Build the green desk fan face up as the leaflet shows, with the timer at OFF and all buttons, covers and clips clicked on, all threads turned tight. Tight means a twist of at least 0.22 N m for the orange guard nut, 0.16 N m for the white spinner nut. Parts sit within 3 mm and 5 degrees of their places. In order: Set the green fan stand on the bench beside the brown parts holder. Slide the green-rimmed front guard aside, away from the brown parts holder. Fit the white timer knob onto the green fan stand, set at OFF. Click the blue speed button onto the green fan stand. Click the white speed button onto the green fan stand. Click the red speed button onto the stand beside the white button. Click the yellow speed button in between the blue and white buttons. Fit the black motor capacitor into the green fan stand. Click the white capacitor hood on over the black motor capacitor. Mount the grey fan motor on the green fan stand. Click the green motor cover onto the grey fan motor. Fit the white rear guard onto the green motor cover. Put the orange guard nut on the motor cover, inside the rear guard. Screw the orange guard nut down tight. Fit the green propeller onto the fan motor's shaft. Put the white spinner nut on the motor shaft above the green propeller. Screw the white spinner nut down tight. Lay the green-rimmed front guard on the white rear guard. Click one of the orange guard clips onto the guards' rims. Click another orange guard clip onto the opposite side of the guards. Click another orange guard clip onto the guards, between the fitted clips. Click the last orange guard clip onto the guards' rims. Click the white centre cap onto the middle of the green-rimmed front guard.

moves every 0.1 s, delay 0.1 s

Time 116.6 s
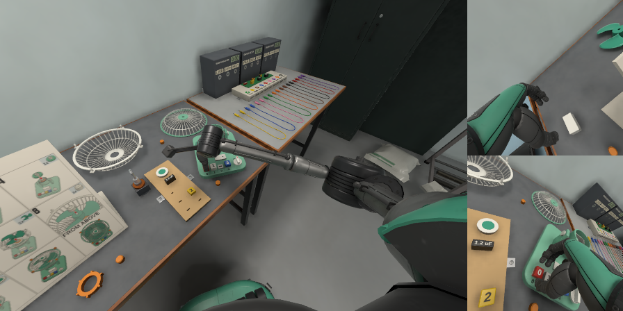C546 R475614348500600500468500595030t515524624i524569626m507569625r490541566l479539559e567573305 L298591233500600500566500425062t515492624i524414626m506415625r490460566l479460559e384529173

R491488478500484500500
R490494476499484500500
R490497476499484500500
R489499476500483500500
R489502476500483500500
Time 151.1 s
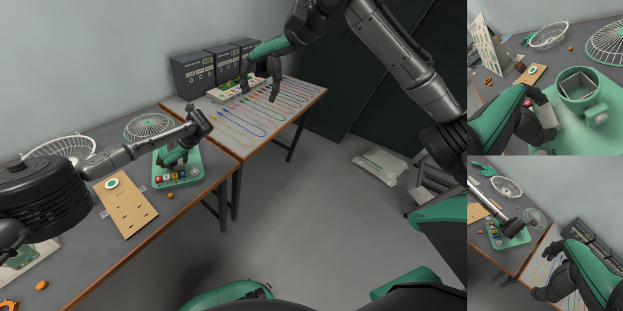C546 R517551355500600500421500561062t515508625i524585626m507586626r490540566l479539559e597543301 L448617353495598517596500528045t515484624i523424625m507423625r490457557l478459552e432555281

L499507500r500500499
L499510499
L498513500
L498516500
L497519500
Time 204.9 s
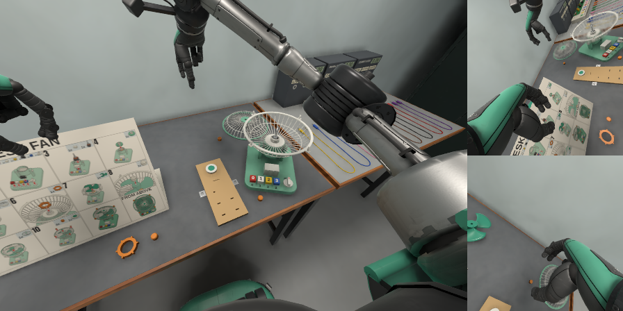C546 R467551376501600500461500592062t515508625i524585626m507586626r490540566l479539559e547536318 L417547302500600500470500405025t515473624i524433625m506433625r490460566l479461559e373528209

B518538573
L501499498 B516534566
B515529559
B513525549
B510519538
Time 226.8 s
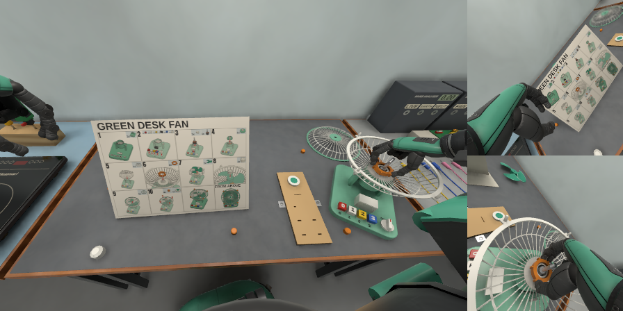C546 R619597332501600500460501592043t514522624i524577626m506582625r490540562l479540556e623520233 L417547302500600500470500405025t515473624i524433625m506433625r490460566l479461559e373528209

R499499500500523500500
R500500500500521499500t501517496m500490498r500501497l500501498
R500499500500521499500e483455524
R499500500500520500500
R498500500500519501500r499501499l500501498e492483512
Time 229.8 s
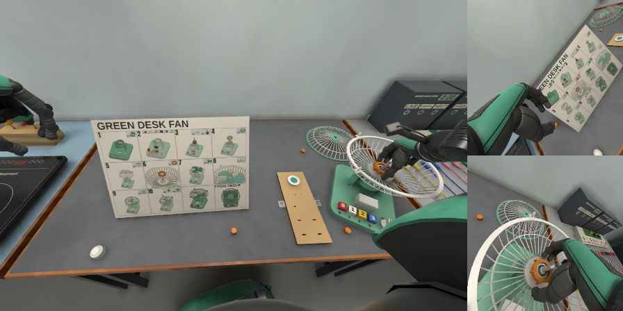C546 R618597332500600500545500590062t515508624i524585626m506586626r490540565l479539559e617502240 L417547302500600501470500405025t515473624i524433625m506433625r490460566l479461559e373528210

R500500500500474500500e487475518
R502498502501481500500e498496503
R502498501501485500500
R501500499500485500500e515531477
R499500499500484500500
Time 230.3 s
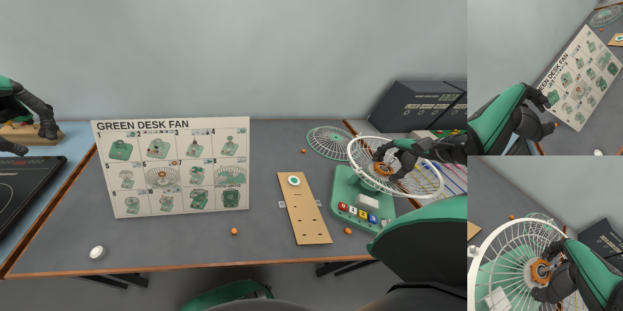C546 R619597332500600500501500600062t515508624i524585626m506586626r490540566l479539560e617501239 L417547302500600500470500405025t515473624i524433625m506433625r490460566l479461559e373528209

R500500500500484500500
R499500500500484500500
R500500499499475499500
R501499499500463499500
R501499500500454500500
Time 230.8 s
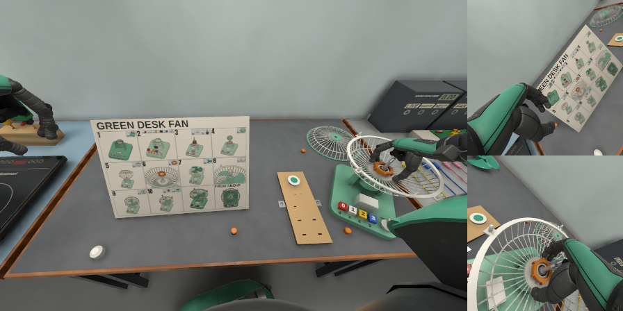C546 R619597332501600500465501594062t515508624i524585626m506586626r490540566l479539560e623519233 L417547302500600500470500405025t515473624i524433625m506433625r490460566l479461559e373528209

R501500501500450500500
R501500501500448500500
R501499501500447499500
R501500500500447499500
R501500500499447499500
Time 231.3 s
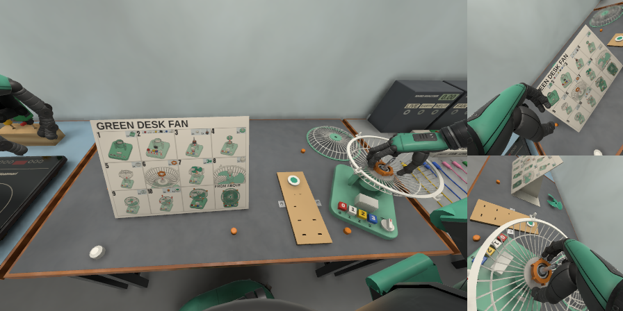C546 R619597332500600501405500530062t515508624i524585626m506586626r490540566l479539560e624530252 L417547302500600500470500405025t515473624i524433625m506433625r490460566l479461559e373528209

R501501500499447499500t500506500i500495500m500495500
R501501501499447499500
R501501500499458499500t500505500i500495500m500495500
R500500500499479499500t500504500i500495500m500499500
Rt500504500i500495500m500501500
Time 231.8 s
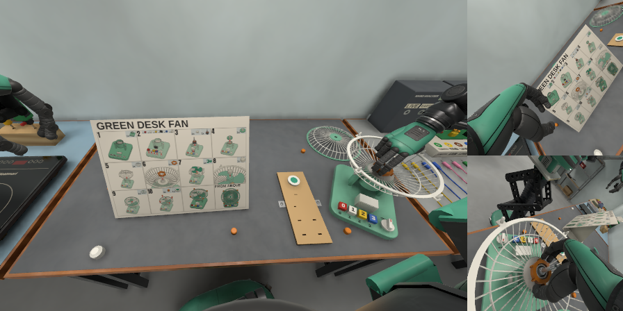C546 R619597332499600501412500452052t515513624i524580626m506581626r490540566l479539560e621534269 L417547302500600500470500405025t515473624i524433625m506433625r490460566l479461559e373528209

R501500499t500504500i500498500
R501501500500500499500t500504500i499500500
R501501500t500504500
R500500500500511500500t500504500
R500500499500531500500t500504499i500496499m500497499l500500499
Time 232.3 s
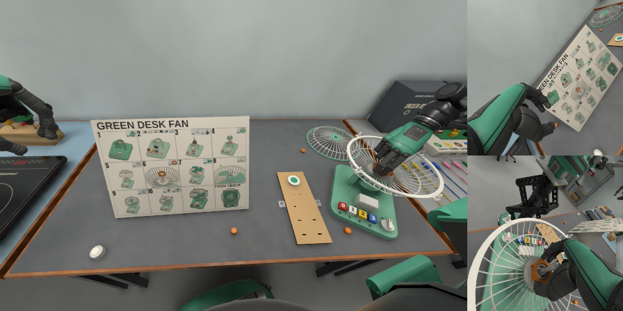C546 R620597332500600500414500448047t515518624i523579626m506582626r490540566l479539560e620534270 L417547302500600500470500405025t515473624i524433625m506433625r490460566l479461559e373528209

R500500499500546500500t501510498i500493499m500493499r500500497l500500497
R500500498500552500500t502516497i500491499m500490498l501500497
R500499498500553501500r500500497
R500499498501554501500t502516497i499492499m500490498r500500497l501501498e505490451
R500500499501554500500l501500498
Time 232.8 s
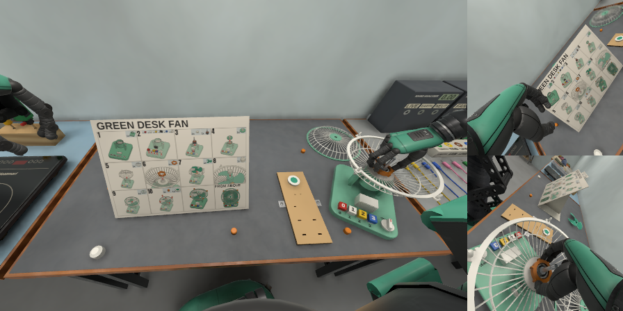C546 R619597332501600500404501529043t514520624i524576625m506581625r490540563l479539557e624528248 L417547302500600500470500405025t515473624i524433625m506433625r490460566l479461559e373528209

R499500499501553500500t503516497r500500497l500500498
R499500499501551501500r500500497l500500498
R500500499500549501500
R500500499500544500500r500501498l500501498
R499500499501531500500
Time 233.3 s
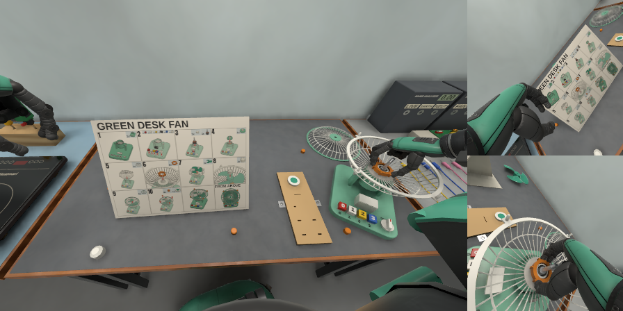C546 R619597332500600499464501593043t515521624i524576625m506581625r490540559l479540553e621515234 L417547302500600500470500405025t515473624i524433625m506433625r490460566l479461559e373528209

R499500500501520500500
R500500500500515500500r500501499l500501499
R500500500500514500500
R500500500500513500500e488471517
R500500500500513500500r499501499l500500499e486471520
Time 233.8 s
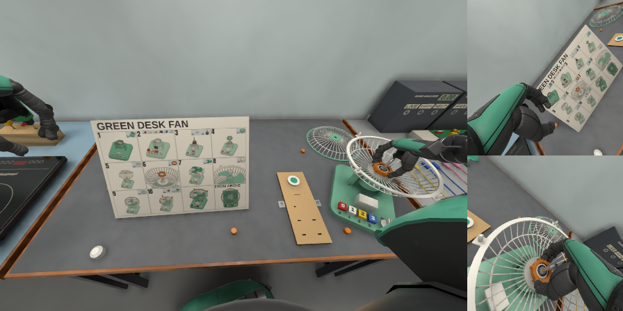C546 R619597332500600500496500600043t515521624i524576625m506581625r490541557l478541552e618503238 L417547302500600500470500405025t515473624i524433625m506433625r490460566l479461559e373528209

R499500500500514500500e486475519
R499501499500517500500e496493504
R499500499500523501500
R500500500501528500500
R500500500501531500500
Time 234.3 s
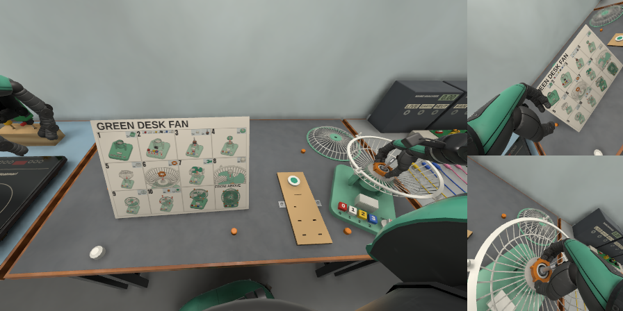C546 R619597332500600500530500596043t515521624i524576625m506581625r490542556l478541551e616499240 L417547302500600500470500405025t515473624i524433625m506433625r490460566l479461559e373528209

R499500501500539500500
R499500501500547500500
R499500501500552500500
R500500501500551500500t501513498i499493499m500492499
R500500501500534500500t501505500i500498500m500497500
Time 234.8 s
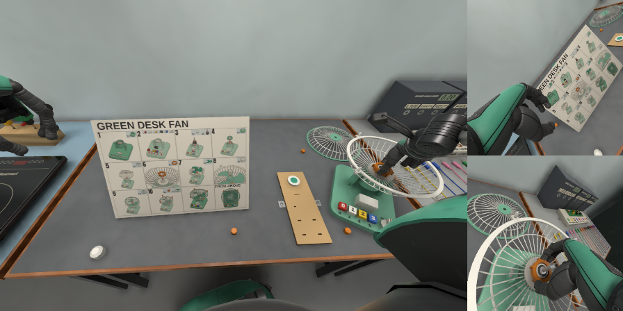C546 R618597332500600500588499548043t515520624i524576625m506581625r490542556l478541551e621511250 L417547302500600500470500405025t515473624i524433625m506433625r490460566l479461559e373528209

R500500500500515500500t501500500i500501500m500501500
Rt501500500i500502500m500502500
Rt501499500i500502500m500502500
Rt501498500i500503500m500502500
Rt500494500i500505500m500505500r500500501l500500501
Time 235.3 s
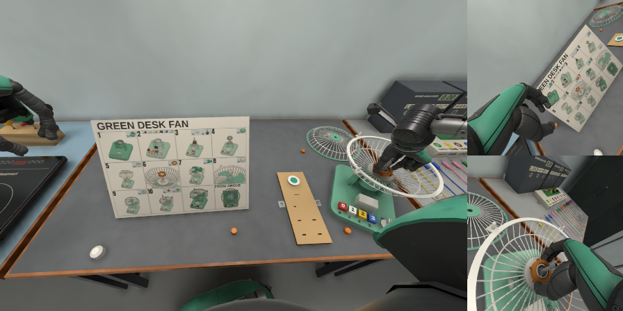C546 R619597333501600501596499528047t515518625i524578625m506583626r490542556l478541551e622514252 L417547302500600501470500405025t515473624i524433625m506433625r490460566l479461559e373528209

Rt500489500i500507500m500506500r500500503l500499504
Rt500492500m500503500r500499503l500499503
Rm500499500r500498506l501498505
R500500500500491500500m500497500r500499505l501500503
R500500500500471500500r500499504l500501503
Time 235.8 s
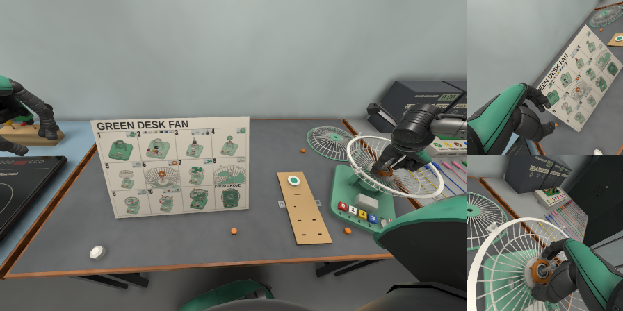C546 R619597333501600500596499528063t515508625i524585625m506587626r490541560l478540555e622514252 L417547302500600500470500405025t515473624i524433625m506433625r490460566l479461559e373528209

R500499499500455500500l500500502
R500499498500449500500r500500502
R500499498500451500500
R500499499500456500500l501500501
R500500499500461500500r500500501l501500501
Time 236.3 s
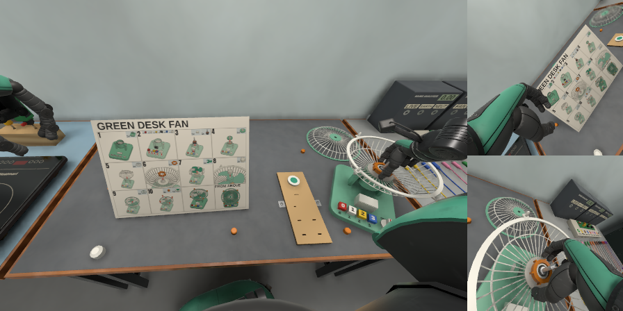C546 R618598332500600500555500584062t515508625i524585625m506585626r490540565l478540558e618503241 L417547302500600501470500405025t515473624i524433625m506433625r490460566l479461559e373528210

R500500499500468500500e485472515
R501499501501478500500l500499501
R502498501501485500500
R502498500501487500500e511520483
R500499499501486500500
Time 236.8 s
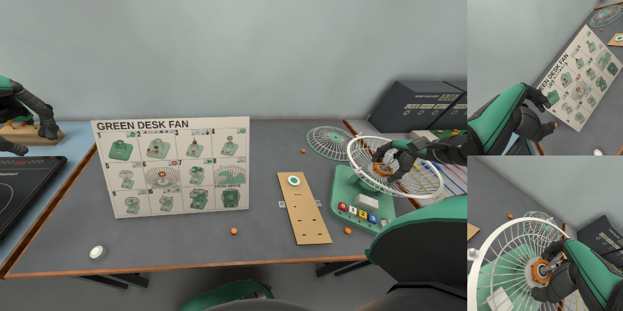C546 R619598332501600500508500600062t515508625i524585625m506585626r490540566l478539560e614494244 L417547302500600500470500405025t515473624i524433625m506433625r490460566l479461559e373528209

R500501499500486500500e513529482
R500500500500486500500
R499500500499485500500
R500500500499477499500
R501500500500466499500
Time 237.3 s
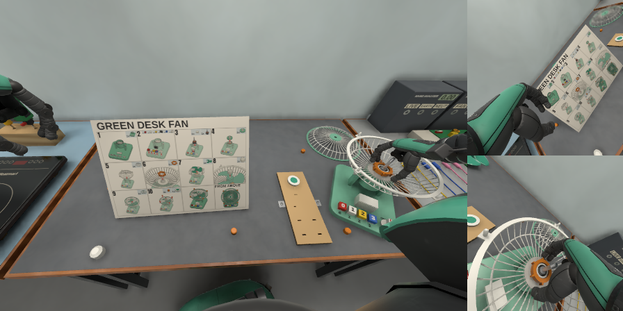C546 R619597332500600500479500598062t515508625i524585625m506585626r490540566l478539560e621513234 L417547302500600500470500405025t515473624i524433625m506433625r490460566l479461559e373528209

R501499500501457500500
R501499500500451500500
R501499501500449500500
R501500501500448499500
R501500501500448499500
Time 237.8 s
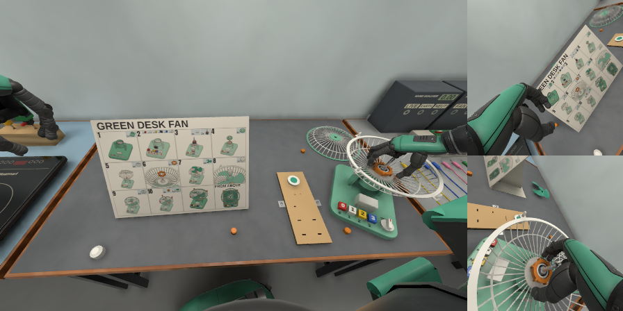C546 R619597332500600501415500553062t515508625i524585625m506585626r490540566l478539560e624529246 L417547302500600501470500405025t515473624i524433625m506433625r490460566l479461559e373528209

R501500500499448499500
R501500500499448499500t500505500i500495500m500495500
R501501500499448499500
R500501500499458499500i500495500m500495500
R500501500499477499500t500504500i500495500m500500499
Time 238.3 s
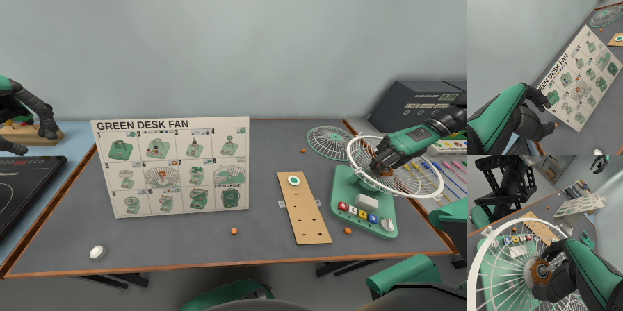C546 R619597332499600501407500464054t515512625i524581625m506582626r490540566l478539560e621533268 L417547302500600500470500405025t515473624i524433625m506433625r490460566l479461559e373528209

Rt500504500i500495500
Rt500504500i500495500m500502500
Rt500504500i499500500
Rt500504500i500501500
R501500500500509499500t500504500
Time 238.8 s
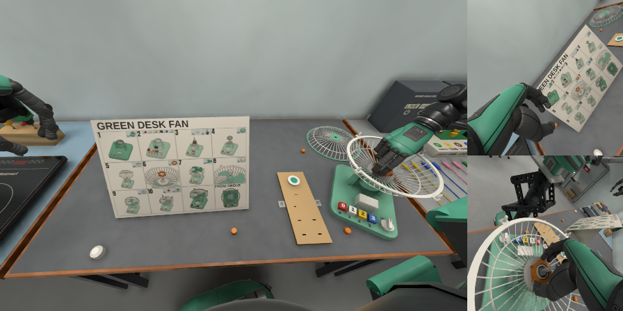C546 R619597332500600500412500453048t515517625i524577626m506582625r490540566l478539560e621534270 L417547302500600501470500405025t515473624i524433625m506433625r490460566l479461559e373528209

R500500500500528500500t500502500i500497500m500498500l501500499
R500500499500545500500t500509498i500494499m500495499r500500498l501501498
R500500498500551500500t501515497i499491499m500491499r500500497l501500497
R500499498501552501500t502516496m500491498r500500497l501500497
R499499499501553501500t503516497i499490499m499490498r500500497
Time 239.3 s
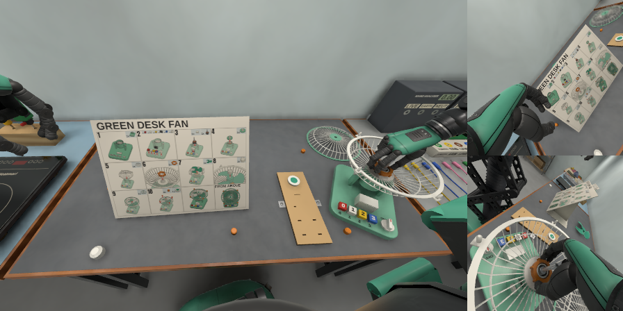C546 R619598332501600500400501504043t514520624i524576625m507582625r490540565l479539558e623531258 L417547302500600500470500405025t515473624i524433625m506433625r490460566l479461559e373528209

R499499499501553501500r500500497l501500497
R499499499500552500500m500490498r500500497
R499500499500551500500i499491498r500500497l500500498
R499500499501548500500r500501497l500500498
R500500499501543500500
